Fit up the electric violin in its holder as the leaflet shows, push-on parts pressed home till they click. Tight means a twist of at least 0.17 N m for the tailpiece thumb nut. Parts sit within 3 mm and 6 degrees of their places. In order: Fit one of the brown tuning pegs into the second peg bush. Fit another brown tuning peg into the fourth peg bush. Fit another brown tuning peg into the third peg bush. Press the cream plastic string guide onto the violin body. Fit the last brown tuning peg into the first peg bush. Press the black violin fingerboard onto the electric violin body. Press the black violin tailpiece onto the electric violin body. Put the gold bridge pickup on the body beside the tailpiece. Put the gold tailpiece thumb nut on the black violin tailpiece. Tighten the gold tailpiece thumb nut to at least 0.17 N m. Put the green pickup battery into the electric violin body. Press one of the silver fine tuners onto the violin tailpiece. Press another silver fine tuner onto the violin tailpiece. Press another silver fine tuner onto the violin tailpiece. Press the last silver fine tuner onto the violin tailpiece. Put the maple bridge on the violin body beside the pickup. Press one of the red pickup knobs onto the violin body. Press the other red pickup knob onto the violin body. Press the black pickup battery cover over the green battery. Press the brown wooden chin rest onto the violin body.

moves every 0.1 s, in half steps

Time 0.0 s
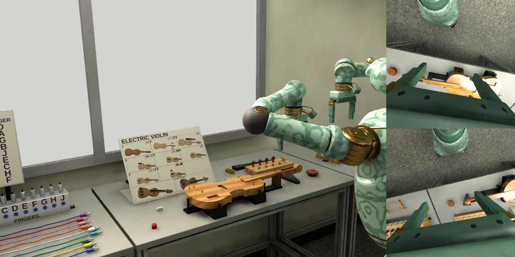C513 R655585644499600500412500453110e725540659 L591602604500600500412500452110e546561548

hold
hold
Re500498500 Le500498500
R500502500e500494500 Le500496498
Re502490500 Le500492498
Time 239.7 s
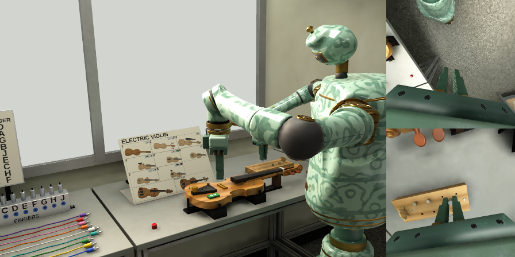C513 R578644697499600500412499453010e643557690 L512591499500600500488500401013e550547438

R423474413
R424478411e426502510
R424480409e417496505
R424482411
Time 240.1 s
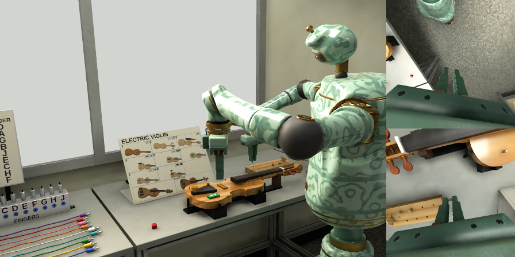C513 R562639678499600500412499453010e628557692 L512591499500600500488500401013e550547438

R424488411
R422490410
R424492411
R424492409500500500500
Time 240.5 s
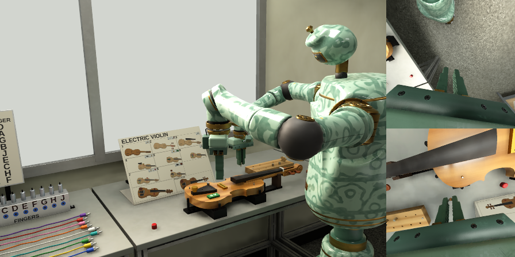C513 R545637659500600500412500453010e606557689 L511591499500600500488500401013e550547438

R424492409500498500500
R424492409
R424492411
R424492411
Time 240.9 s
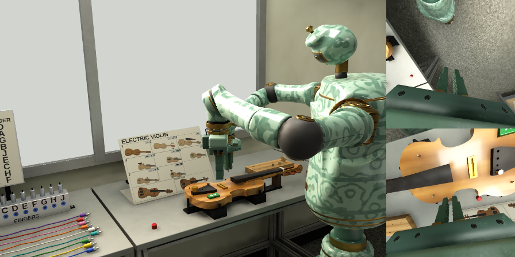C513 R529636640501600500412501452010e585558679 L511591499500600500488500401013e550547438

R426490411
R431492416
R437496427
R449506443
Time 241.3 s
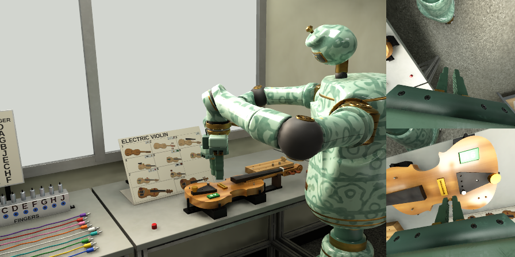C513 R514634622501600500412501452010e568560664 L511591498500600500488500401013e550547438

R465514459
R483520479
R495520495
R500514500
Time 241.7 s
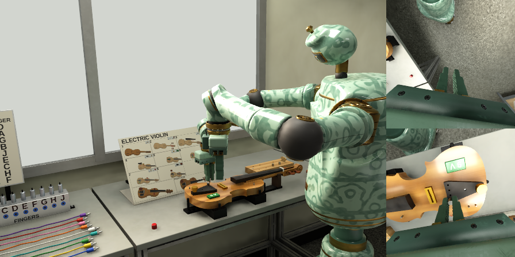C513 R509638616500600500412500452010e564562658 L511591498500600500488500401013e550547438

R502506502
hold
hold
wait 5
R500502498
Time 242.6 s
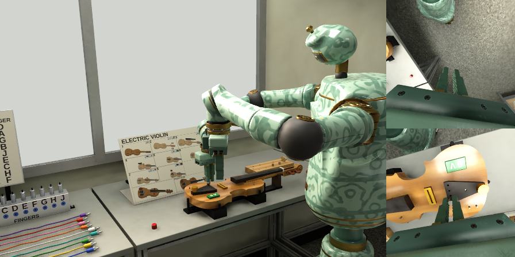C513 R509639616500600500412500452010e564563658 L511591499500600500488500401013e550547438

R502506498500502500500
R502508498
R502510500
R502510500500500502500
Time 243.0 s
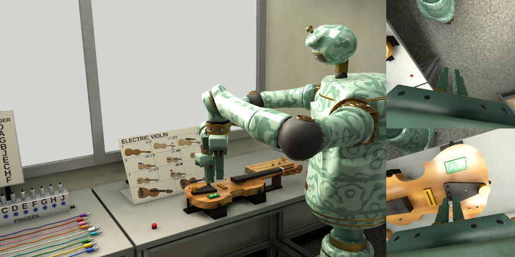C513 R509641616500600500412500453010e564564657 L511591499500600500488500401013e550547438

R502510500
R500510500
R500512500
R502512498
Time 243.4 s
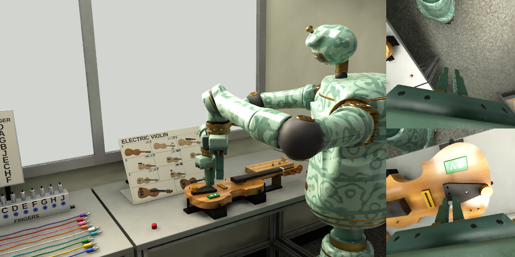C513 R509643616499600500412499453010e564566657 L511591499500600500488500401013e550547438

R502510500
R500510500
R500512500
R502514500
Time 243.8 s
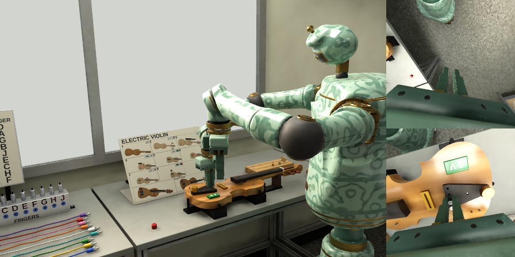C513 R509644616499600500412499453010e564566657 L512591498500600500488500401013e550547438

hold
R502508500
R502504500
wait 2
R502496500
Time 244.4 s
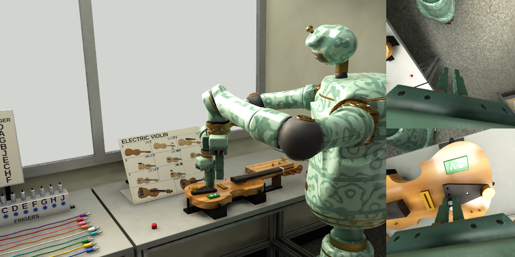C513 R509644616499600500412499453010e564566657 L512591498500600500488500401013e550547438

R502490500
hold
hold
hold
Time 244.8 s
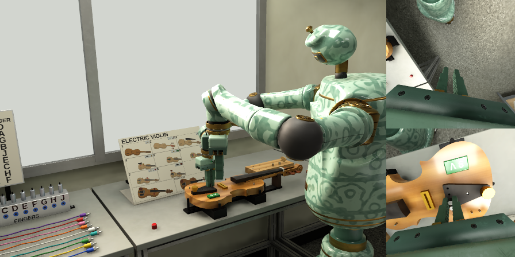C513 R509644616499600500412499453010e564566657 L511591499500600500488500401013e550547438

hold
R500492500
R500492500498500500500
hold
hold
